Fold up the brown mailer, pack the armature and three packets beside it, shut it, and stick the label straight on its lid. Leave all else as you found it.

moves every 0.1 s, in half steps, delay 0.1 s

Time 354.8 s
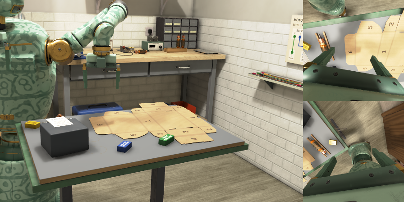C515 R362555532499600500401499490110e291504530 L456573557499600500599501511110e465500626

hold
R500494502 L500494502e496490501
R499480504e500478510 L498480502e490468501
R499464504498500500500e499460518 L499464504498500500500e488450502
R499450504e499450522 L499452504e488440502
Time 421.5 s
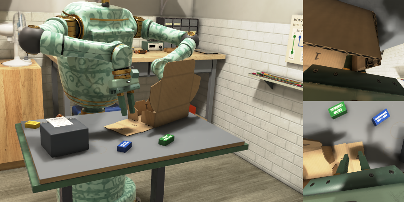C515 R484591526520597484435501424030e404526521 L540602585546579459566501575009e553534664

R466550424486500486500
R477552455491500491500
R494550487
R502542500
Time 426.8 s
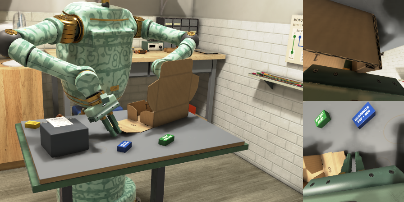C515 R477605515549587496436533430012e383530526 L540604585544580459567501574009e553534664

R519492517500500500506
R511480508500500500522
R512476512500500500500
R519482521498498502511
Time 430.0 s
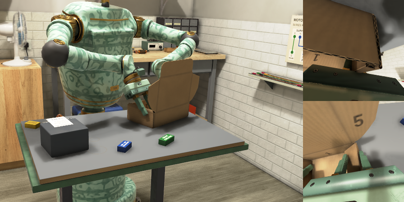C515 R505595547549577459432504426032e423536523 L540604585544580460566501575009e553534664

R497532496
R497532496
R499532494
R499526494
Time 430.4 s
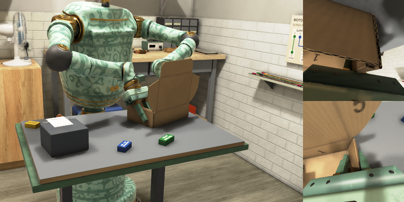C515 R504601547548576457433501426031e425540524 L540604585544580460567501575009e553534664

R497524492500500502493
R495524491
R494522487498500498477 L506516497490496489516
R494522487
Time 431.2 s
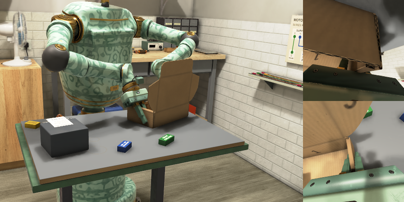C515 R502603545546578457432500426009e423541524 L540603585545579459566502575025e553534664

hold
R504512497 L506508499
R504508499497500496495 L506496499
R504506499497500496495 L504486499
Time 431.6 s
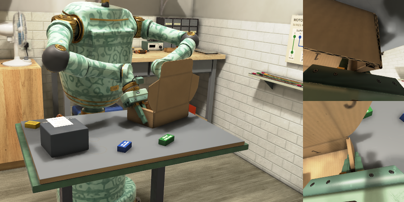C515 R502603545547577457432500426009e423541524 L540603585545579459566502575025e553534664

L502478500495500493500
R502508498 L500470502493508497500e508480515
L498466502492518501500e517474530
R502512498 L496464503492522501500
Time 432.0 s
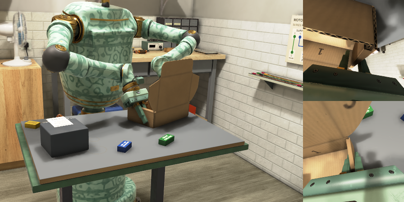C515 R503603545547578458433500426008e423541524 L540598586545577454569503572025e554532666

R502518498e502506502 L496462503492522503500
R501528496 L497462505492524503500
R499536496497500496508 L499464504492524503475
R499540496 L507468505493522505500
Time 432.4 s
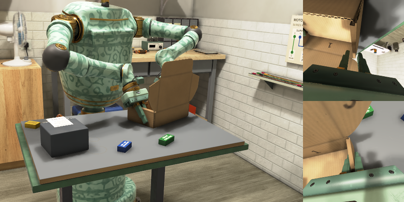C515 R503603545547578458433500426008e424540524 L539589587534574442581508558025e558527674

L513470508495522505500
R501534494 L522474513495524505500
R501534494493500495510 L529480516493524505500
L531484518492522503500
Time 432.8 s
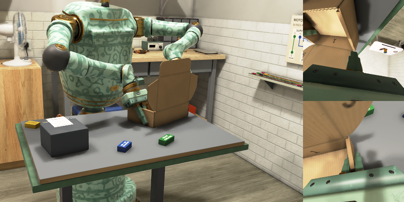C515 R503604546546579459433501426019e424540524 L542582590520572434589514543000e560523686

L531486518494522503500
R501532494493502493500 L533488517495524505500
L533488515493524505500
R501532492491502493491 L534488511492524503500
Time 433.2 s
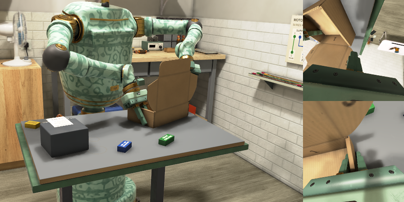C515 R503604546546579460433501426020e424540524 L549579594506569428595519525000e561519699

L535488503494524503500e497458507
L535490491494522503500e499476492
L535496477494522503500e501512494
R503524491 L528498470492522503500
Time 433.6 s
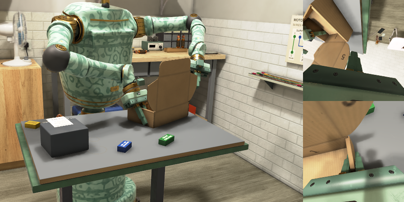C515 R503604546546579460433501426011e424541524 L556576594492565424597522508000e560513702

R501518492491502493489 L519502467493524505500
R501516492 L507506465493524505500
L493502465492524503500
R503514493 L479500469492522503500
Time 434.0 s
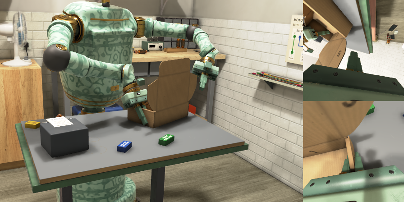C515 R503604546545579460433500425009e424540524 L559576587476560424596525489000e561525699

L474502474492522503528
L475506494494520499500
L478508517495518495540
L474506518495518491526
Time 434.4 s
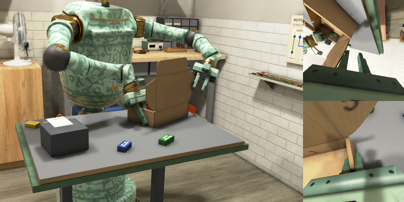C515 R503604546546579460433501425009e424540524 L554577584463556426593524472039e560533694

L473504506494520489516
R500516490 L470502486494522489500
L468500473494522489500e499502466
L463500459494522489500
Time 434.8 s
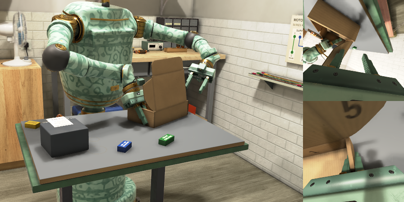C515 R503604546546579460434501425009e423540524 L548577583456556430589513455055e559535692

L464498451494522489493
R503514493491502493500 L470498450493520491500
L477498455493516491481
L483500468495512493500
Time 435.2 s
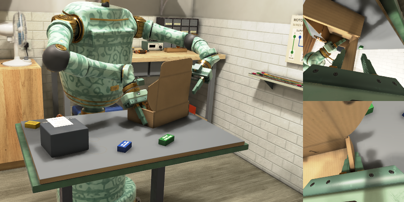C515 R502604545545579459432501426009e424540524 L542576575450556434582505443034e558537683

L488500477497510494500
L494500487497506496500
hold
hold
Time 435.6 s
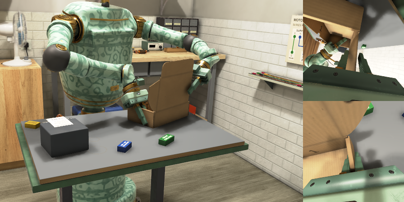C515 R502604545545579459433500426009e424540524 L539576571448556436578501437030e557538677

L502502500500500500470
hold
hold
hold
hold
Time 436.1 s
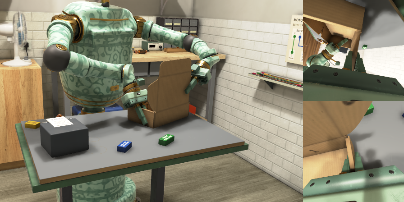C515 R503604545545579459433500426009e424540524 L539576572446556437576501436009e557538677

hold
L505500493500492500522
hold
hold
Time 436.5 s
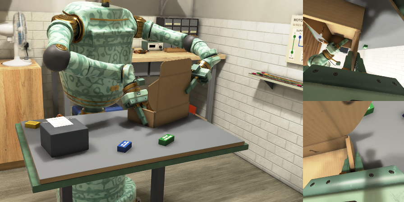C515 R503604545545579459433500426009e424540524 L539576572446556437576502435026e557538677

hold
L507502507500498498519
L516502524
R501514496493500491516 L527500544e511496543
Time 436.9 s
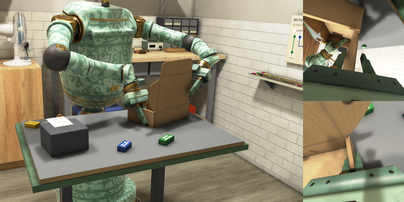C515 R503604545545580459433500426009e424540524 L540576572448556436578501437050e557538678

L537500559e510494555
R501510494 L533504560506502497540e509488547
R501500494 L513510545519504491540
R496480499 L495512531530506487524
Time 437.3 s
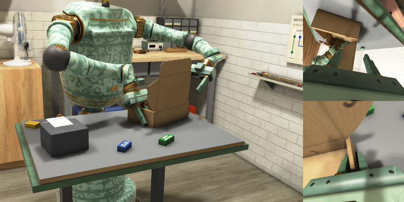C515 R503604545546579459433501426025e424541524 L547576584448558437578501437079e559536688

R487452508e495480495 L488514526534508485500
R478426515 L483516521534508483500
R468416517 L482522513532508483500
R452428505502502502500 L480524501532508483500
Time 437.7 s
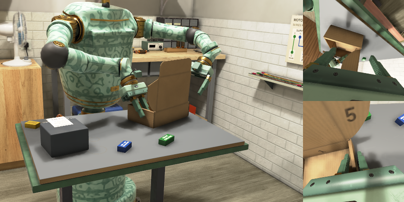C515 R500594547548577457433501426025e422537523 L545580590453576455575508435103e560528685

R431456482512508510500 L479526493534506483500
R416480464519512515529 L483522493526504486500
R411492457520514515500 L491516495513502494500
R409496457521514517500 L498508500
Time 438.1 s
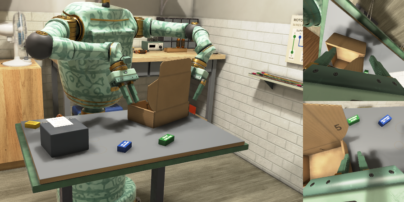C515 R486584544541583461429502429036e408529521 L541585589461589476573514434103e558522673

R409496459521514517500 L500504502
R406496466521514517500
R403496474521514517500
R400498483521514517500
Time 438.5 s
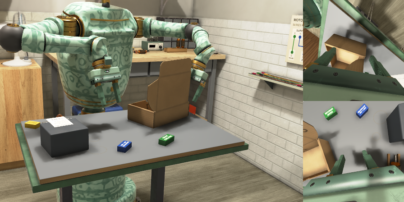C515 R466583536527592472422504438054e385524525 L540586589462590478573515434103e557522672

R401498487521514517500
R400496491521514517500
R398496495523514517500
R401498499523514517500
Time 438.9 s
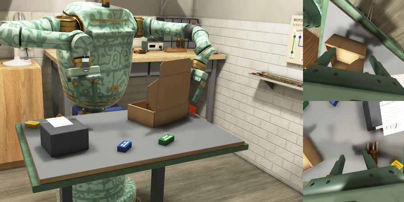C515 R445582533513598484416503447054e366522534 L540586589462590478573515434103e557523672

R404502504521514517500e445498549
R422508508516512514500e460502541
R460514504509506507500
R488516502
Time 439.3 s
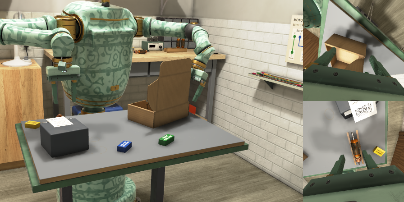C515 R425583533502600498410501455054e353521545 L540586589462590478573515434103e557522672

R500510500
hold
hold
hold
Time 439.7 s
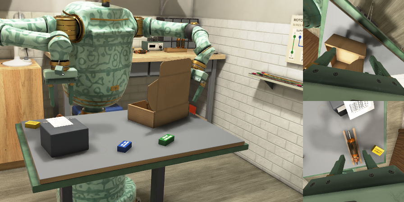C515 R424585533501600500410501456054e353521545 L540587589462590478573515434103e557522672

hold
hold
R498496502 L498498502
L499498504
R498498500
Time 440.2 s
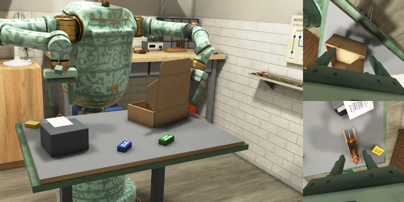C515 R424585533501600500410501456054e353521546 L540586589462590478573515434103e557522672

hold
hold
R502526500500500502491
R506552499
R508568497500498500500
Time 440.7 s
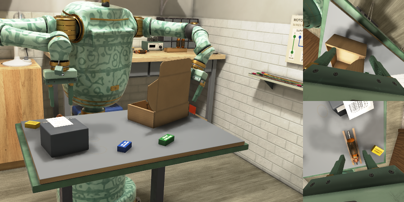C515 R424587533500600500410500456049e353521545 L540586589462590478573515434103e557522672

R506572499500498500495
R502558500
R500538500
R498518502
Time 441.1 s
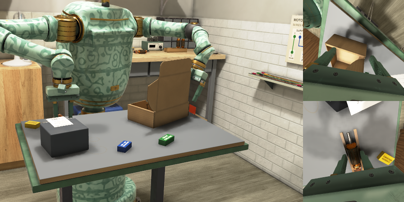C515 R425602533499600500411500455040e358522540 L540586589462590478573515434103e557522672

hold
hold
R500498500500500500460 L498500500
hold
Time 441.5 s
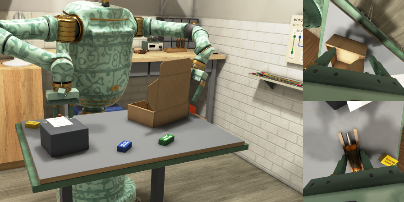C515 R425604533500600500411500455040e358522540 L540586589462590478573515434103e557522672

hold
hold
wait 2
R500474500
R500446500498498500500e484502515
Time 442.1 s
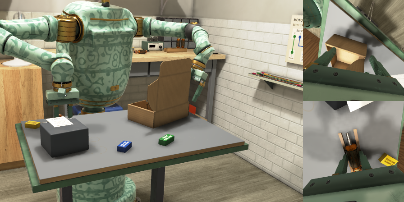C515 R425604533500600500411500455034e359522540 L540586589462590478573515434103e557522672

R498428502496484501500
R503422504494472501500 L500498502
R517424506492466501500
R535436507492464501500
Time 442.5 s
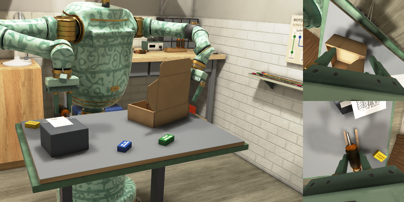C515 R425590533500600497416498446034e355521543 L540586589462590478573515434103e557522672

R556458512494464501500
R571478516494464501500
R576488521492464501500
R575494525492464501500
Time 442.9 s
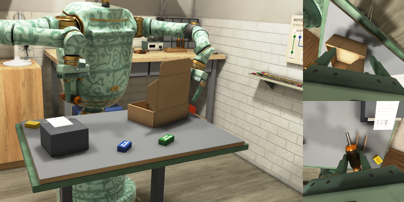C515 R436581535500600492434494425034e364521535 L540586589462590478573515434103e557522672

R573494529492464501500
R572494534492466501500e589496460
R570494536492466501500e588496466
R570494536494466499500e589500476
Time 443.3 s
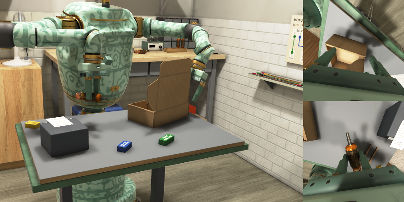C515 R453580541502599486457488411034e384522525 L540586589462590478573515434103e557522672

R570496536494464501500
R570496536492464501500
R568494538492464499500
R568494538494466499500
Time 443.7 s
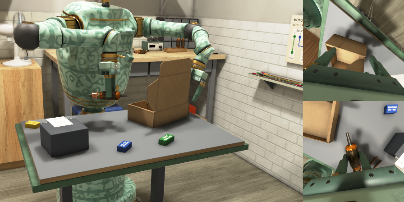C515 R471580550506598481486482403034e409522520 L540586589462590478573515434103e557522672

R567496538494466501500
R565498541492464501500
R565498545492464501500
R563498545492466501500
